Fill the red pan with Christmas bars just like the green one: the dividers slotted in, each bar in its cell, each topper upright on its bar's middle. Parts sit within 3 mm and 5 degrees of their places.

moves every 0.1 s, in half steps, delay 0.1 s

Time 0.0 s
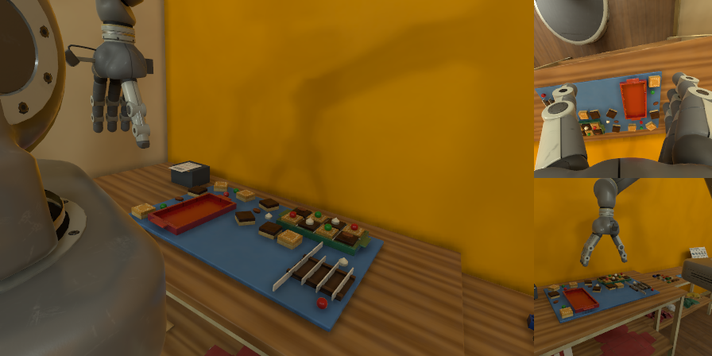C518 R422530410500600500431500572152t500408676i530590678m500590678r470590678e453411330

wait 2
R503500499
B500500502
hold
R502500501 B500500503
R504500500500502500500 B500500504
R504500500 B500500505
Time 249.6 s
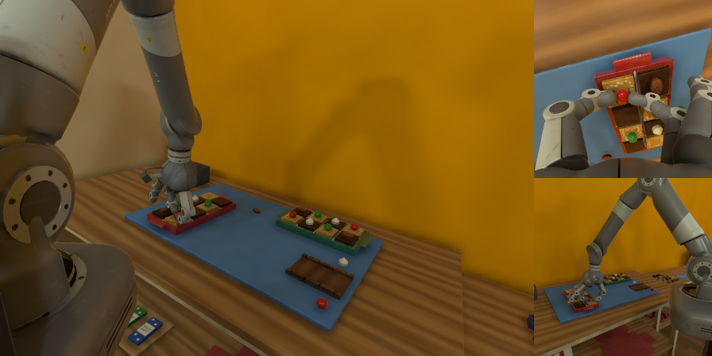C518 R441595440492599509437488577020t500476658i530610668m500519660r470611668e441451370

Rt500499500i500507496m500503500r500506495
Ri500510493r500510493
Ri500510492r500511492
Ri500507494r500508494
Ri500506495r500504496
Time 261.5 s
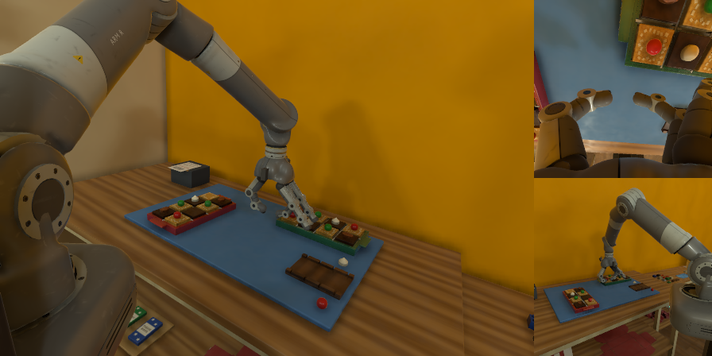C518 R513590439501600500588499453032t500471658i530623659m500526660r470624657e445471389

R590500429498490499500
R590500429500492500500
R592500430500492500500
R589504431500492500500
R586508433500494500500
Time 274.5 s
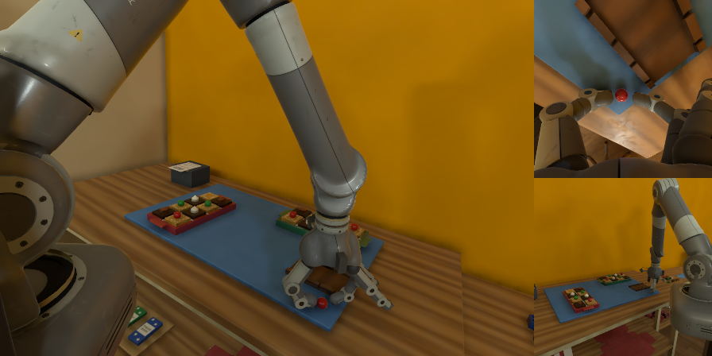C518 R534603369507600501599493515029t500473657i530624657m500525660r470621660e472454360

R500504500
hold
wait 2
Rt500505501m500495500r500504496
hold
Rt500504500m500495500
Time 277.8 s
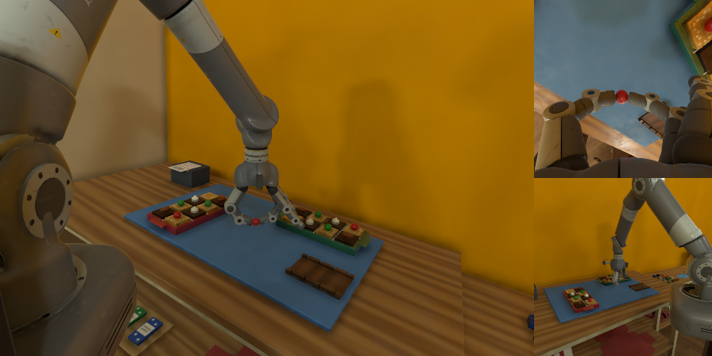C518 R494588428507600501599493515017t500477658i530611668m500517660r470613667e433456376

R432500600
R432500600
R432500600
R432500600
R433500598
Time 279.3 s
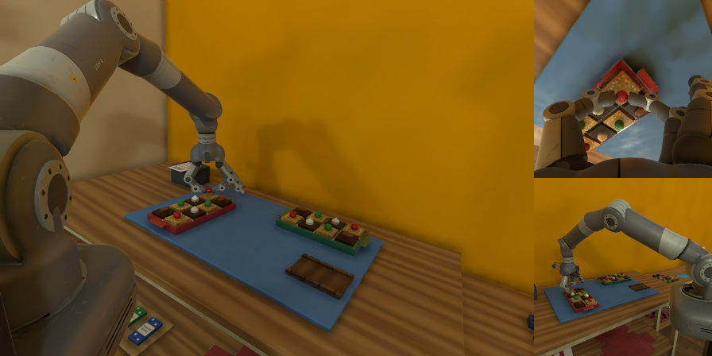C518 R456593484507600501599493515017t500477658i530611668m500517660r470613667e420485397

hold
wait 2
R500506500
R499512502
R499512502
R500510500t500503499m500498500
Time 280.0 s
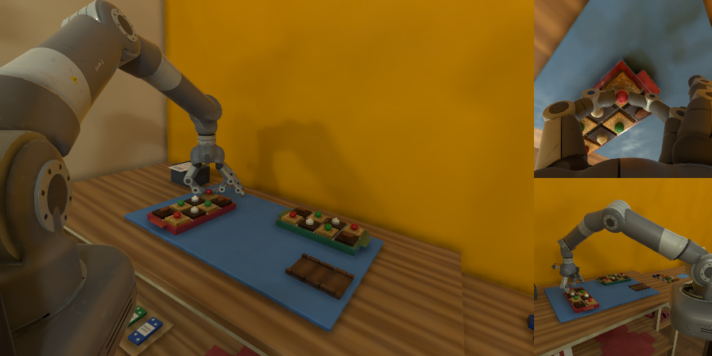C518 R456595484507600501599493515017t500477658i530611668m500517660r470613667e420486398

R500506500
R500504500
R500502500
hold
hold
Rt500501500m500498500r500502499
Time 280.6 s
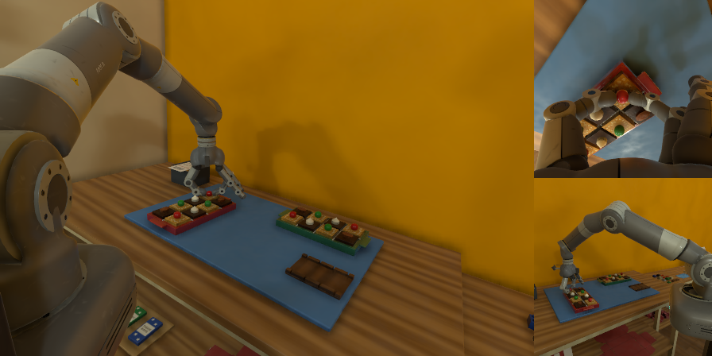C518 R456596484507600501599493515017t500478658i530611668m500518660r470613667e420487398

Rt500499500m500499500r500501500
Rt500498500m500502500
R500502500t500497500m500503500
Rt500496500m500505500
hold
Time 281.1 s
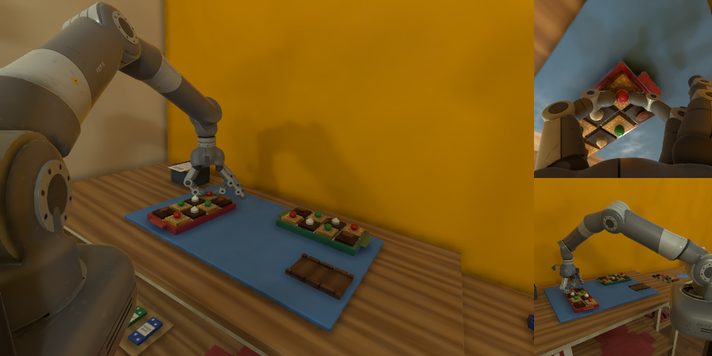C518 R456596484507600501599493515022t500476657i530611668m500521661r470613667e420487398

R500500500t500497500
Rt500497500
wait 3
R500482500t500490501i500506496m500509500r500506495
R501460498t500483507i500510493m500517507r500507495
R506436494t500481516i500510492m500523517r500510492
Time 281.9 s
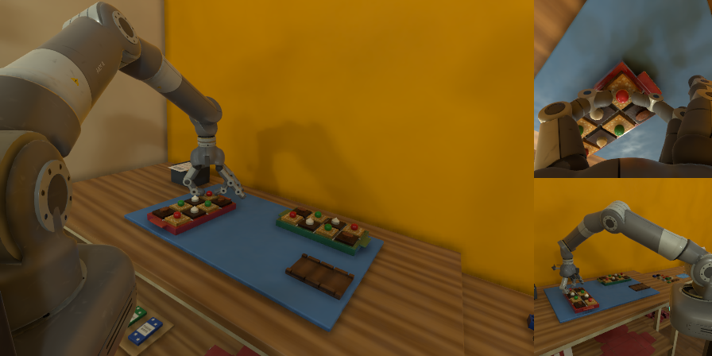C518 R456593484507600501599493515036t500468658i530614666m500527661r470614666e420485397

R513424485t500474517i500507494m500521514r500509493
R528420463t500473512i500504496m500521508r500506495
R544426442t500471505i500503497m500526503r500503497
R557440427t500474501m500526502
R565456417t500475499m500525501
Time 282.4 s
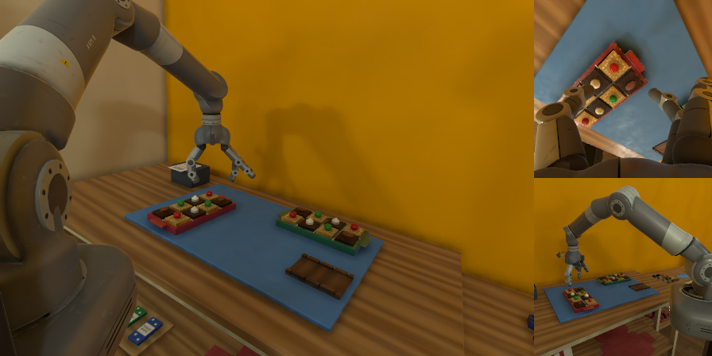C518 R464573474507600502599493515113t500430677i530619662m500565678r470623658e422468386

R567464414t500483499i500503497m500521499e515444453
R566464411i500503497m500513499
R565462413t500496500
R566464415t500497500i500505496
R562468422t500498500
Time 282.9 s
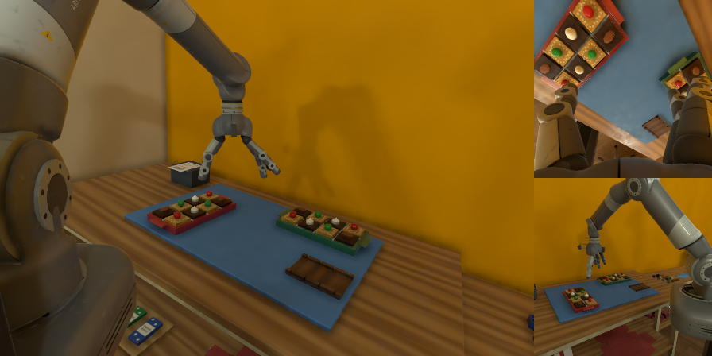C518 R482562450507600502599493515152t500408676i530616665m500591678r470624657e428452372

R554472432
R541476447i500505496
R529484461i500504496
R515492481
Ri500504496
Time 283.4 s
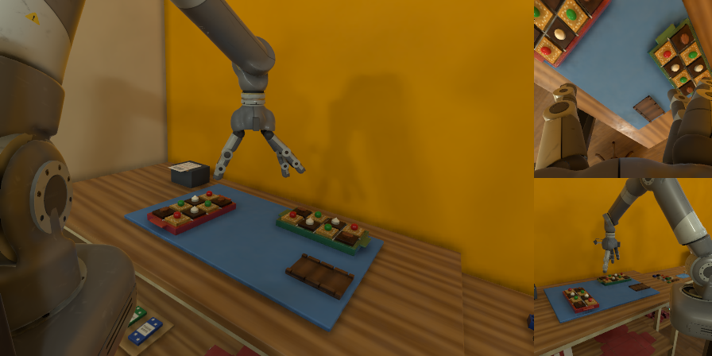C518 R494556434507600502599493515152t500407676i530621660m500591678r470624657e432446364

hold
hold
R497502501t500505500i500504496m500495500
R492504502t500513500m500488500
R488506505m500488500
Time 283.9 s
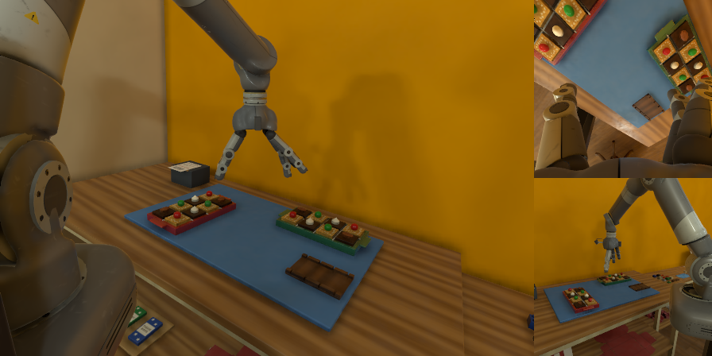C518 R494556435507600501599493515152t500410677i530621660m500587678r470624657e431447364

R485506506t500510499m500489500
R484506507t500508499i500504496m500489500
R483508506t500507500m500489500
R480510507t500506500m500489500
R476510510499500502500t500507500m500489500
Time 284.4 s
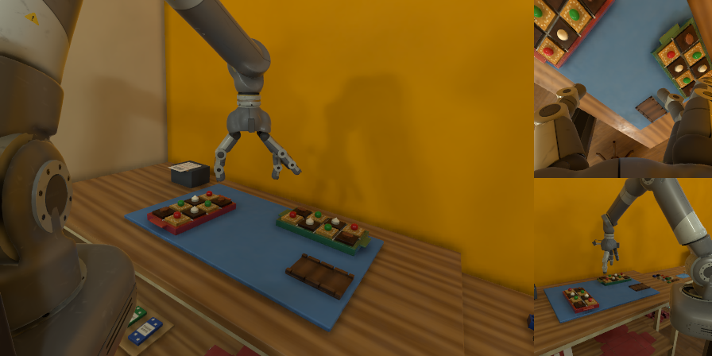C518 R489558436507600501599493515120t500425676i530620661m500568678r470624657e430447365

R474512510t500507500m500489500
R474514510t500508500m500489500
R471516511t500508500m500488500
R468516512501500503500t500509499m500488497
R465518513t500509499m500488492
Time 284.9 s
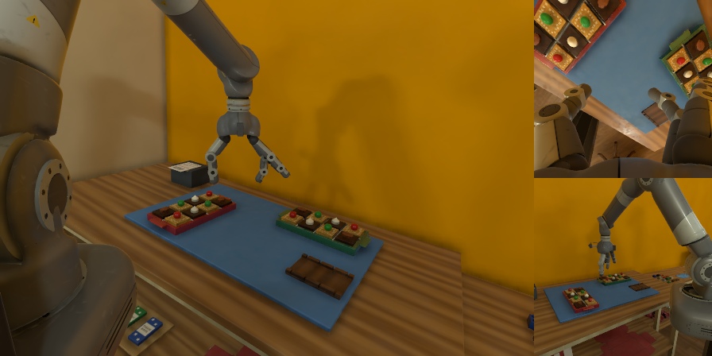C518 R481562439506600501599494515093t500435676i530620661m500551678r470624657e427449367

R465518513t500509500m500488486
R465520513t500510500m500488485
R465520513t500510500m500489490
R467520514499500502500t500511495m500491495
R465520513t500512489m500498499
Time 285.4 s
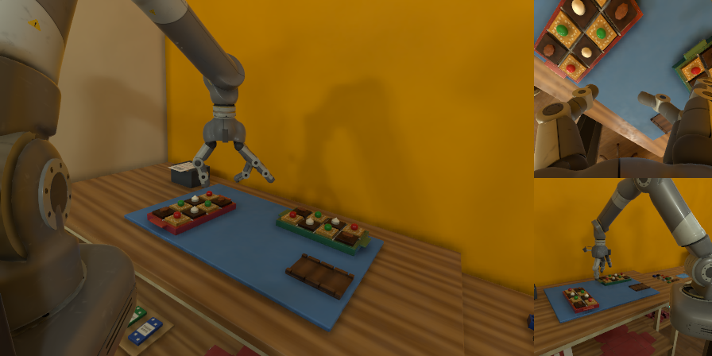C518 R472568443505600501599495515060t500448676i530620661m500531661r470624657e423451369

R465522513t500512485m500497500
R465522513501500503500t500513486m500498500
R468524512t500510491
R470524513t500507496
R470524513t500497504i500505496m500498499
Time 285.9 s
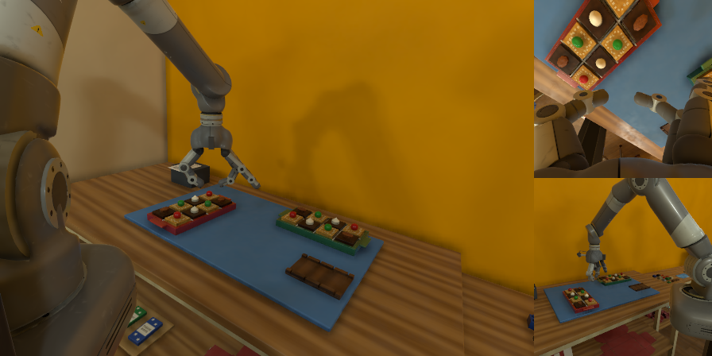C518 R462574447503600501599497515037t500468658i530620661m500527660r470624657e420454372

R470524513t500494505i500502498m500496499r500495504
R473526512499500502500t500501500i500505496m500499500r500501500
R476526510t500506497m500499500r500501499
R480524507t500508496i500502498m500499499r500497502
R483522506502500501500t500503499i500504496m500502501r500501499
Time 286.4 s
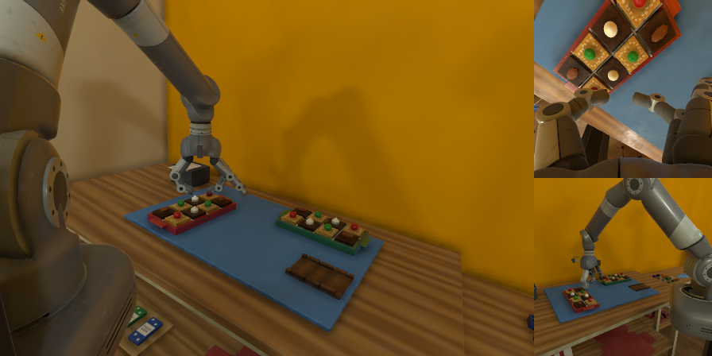C518 R455581450503600500599498515033t500469659i530622660m500525660r470623658e417458376

R485524506t500501500m500502501
R489524503m500502501
R492520502i500503497r500502499
R495518502i500503497
R497516501
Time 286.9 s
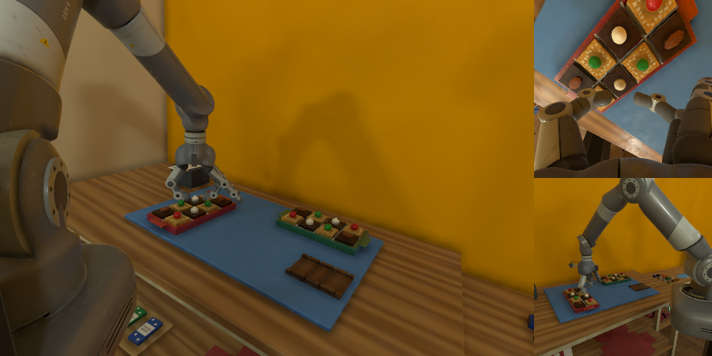C518 R451587451502600500599498515033t500471658i530620661m500527660r470625657e416461379

R499514502i500503497
R500510500
R500506500i500503497
R500504500i500503497
R500504500i500506494
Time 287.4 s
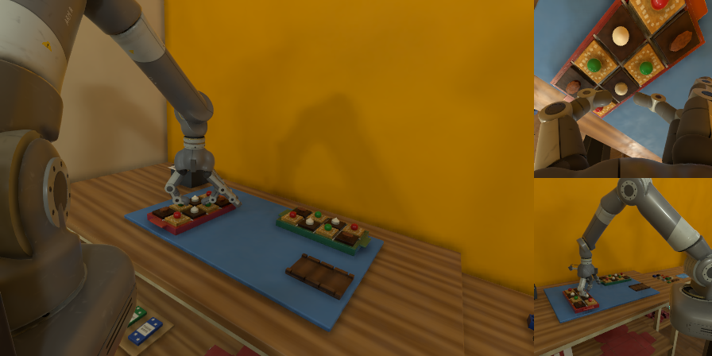C518 R451590451502600500599498515033t500471658i530618663m500527660r470625657e416462380

hold
hold
hold
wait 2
R501508498
R499516497
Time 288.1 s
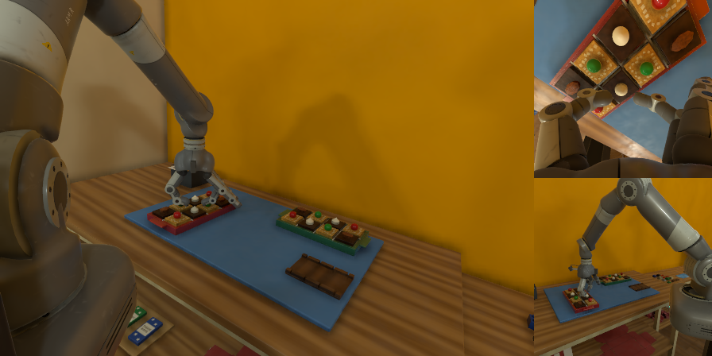C518 R451592451502600501599498515033t500471658i530619662m500527660r470625657e416462380

R498520499
R500518500
R500514500
R500508500
R500506500
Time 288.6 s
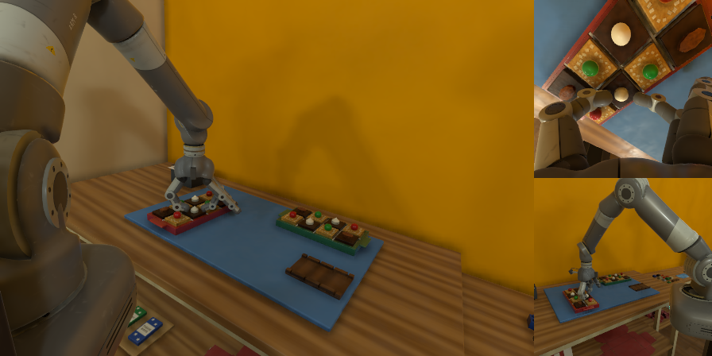C518 R451596451502600500599498515033t500471658i530619662m500527660r470625657e416464382

Re494506503
hold
hold
hold
R500502500t500504500m500496500
Rt500505500m500495500
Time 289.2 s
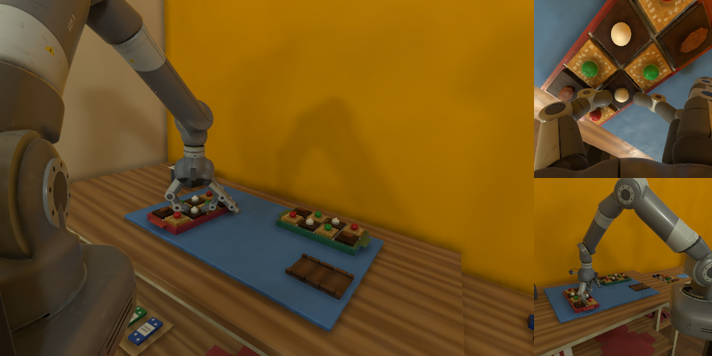C518 R451596451502600500599498515032t500471658i530619662m500526660r470625657e415465382

Rm500495500
Rt500503500m500495500
Rt500503500m500495500
Rm500495500
Rt500503500m500495500
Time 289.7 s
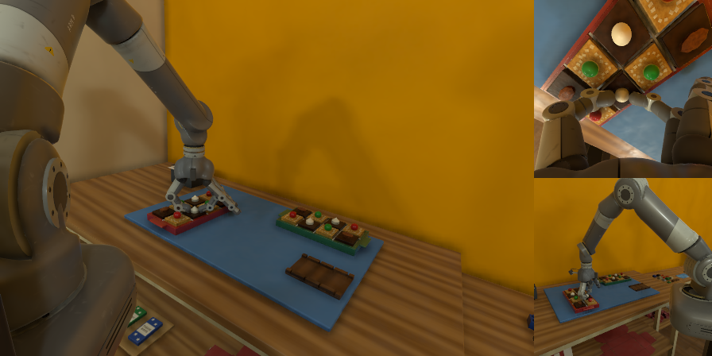C518 R451596451502600501599498515018t500477658i530619662m500518661r470625657e415465382

Rt500499500m500498499
Rt500500499i500503497m500498498r500497503
Rt500502499i500501499m500496498r500495505
Ri500499500r500494505
Rr500495504
Ri500502499
Rr500501499
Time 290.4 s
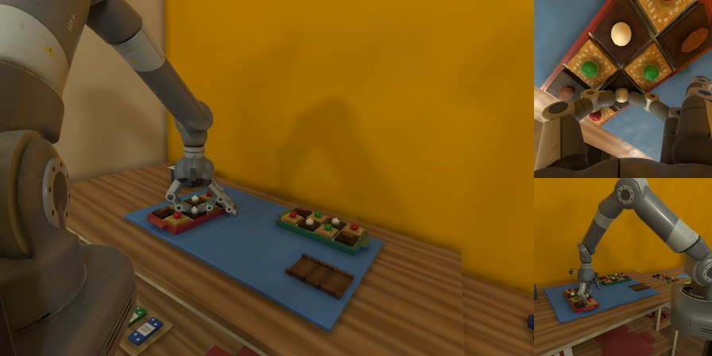C518 R451596451502600500599498515018t500477657i530613667m500517660r470615665e415465382

R500500500
R500498500
Ri500499501r500503498
R497498501
hold
